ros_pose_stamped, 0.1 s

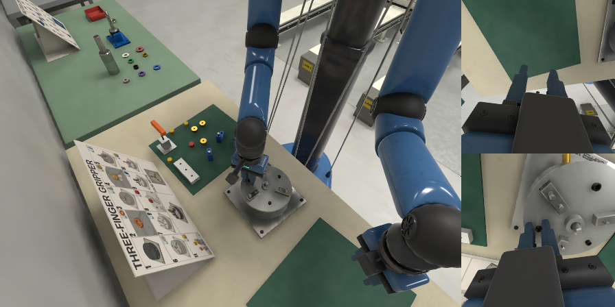R 452 71 93, 0 0 -100, -38 92 0, 15. L 490 426 223, 0 0 -100, -48 -88 0, 35. Base. Camera 730 321 763, -37 -44 -82, -72 69 -5
right_pose: {position: {x: 0.4519, y: 0.0713, z: 0.0928}, orientation: {x: 0.196, y: -0.981, z: -0.001, w: 0.000}}
right_gripper: {position: 0.0147}
left_pose: {position: {x: 0.4896, y: 0.4260, z: 0.2230}, orientation: {x: 0.968, y: -0.249, z: 0.001, w: 0.001}}
left_gripper: {position: 0.0345}
base: {forward: 0.0000, left: 0.0000, turn_left: 0.000}

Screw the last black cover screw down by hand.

right_pose: {position: {x: 0.4519, y: 0.0715, z: 0.0927}, orientation: {x: 0.211, y: -0.978, z: -0.001, w: 0.000}}
base: {forward: 0.0000, left: -0.0001, turn_left: 0.000}
